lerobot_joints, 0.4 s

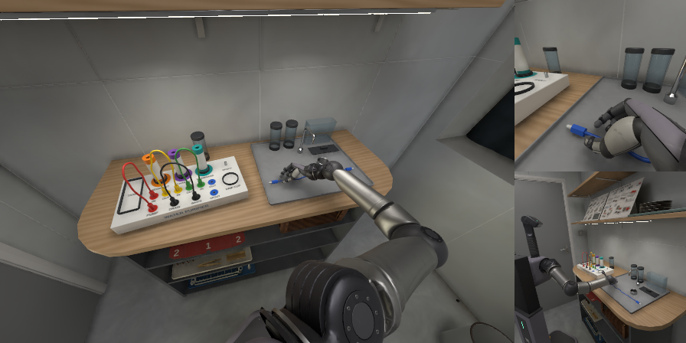R joints 123 118 53 92 -60 -40 4, 402 -474 879, 38 63 -67, 86 -52 0, 9, tips 13 24 104, 13 55 105, 5 36 62, -8 34 55. Torso joints 735. Base. Head -43 45. Camera 110 -58 1410, 52 -48 -70, -68 -74 0
{"j1.pos": 123.2, "j2.pos": 118.3, "j3.pos": 52.5, "j4.pos": 92.5, "j5.pos": -60.2, "j6.pos": -40.5, "j7.pos": 4.2, "grip.pos": 11, "thumb_x.pos": 12.8, "thumb_y.pos": 24.1, "thumb_z.pos": 104.4, "index_x.pos": 13.0, "index_y.pos": 54.8, "index_z.pos": 105.1, "middle_x.pos": 5.5, "middle_y.pos": 36.3, "middle_z.pos": 62.1, "ring_x.pos": -8.5, "ring_y.pos": 33.9, "ring_z.pos": 55.3, "t1.pos": 734.6, "forward.pos": 0.0, "left.pos": 0.0, "turn_left.pos": 0.0, "pan.pos": -42.5, "tilt.pos": 44.7}

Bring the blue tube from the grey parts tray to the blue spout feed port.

{"j1.pos": 124.9, "j2.pos": 117.5, "j3.pos": 48.9, "j4.pos": 91.4, "j5.pos": -58.5, "j6.pos": -39.4, "j7.pos": 1.5, "grip.pos": 11, "thumb_x.pos": 12.8, "thumb_y.pos": 24.2, "thumb_z.pos": 104.3, "index_x.pos": 13.0, "index_y.pos": 54.5, "index_z.pos": 105.1, "middle_x.pos": 5.4, "middle_y.pos": 36.5, "middle_z.pos": 61.5, "ring_x.pos": -8.5, "ring_y.pos": 33.9, "ring_z.pos": 55.4, "t1.pos": 734.6, "forward.pos": 0.1, "left.pos": 0.0, "turn_left.pos": 0.0, "pan.pos": -42.5, "tilt.pos": 44.7}
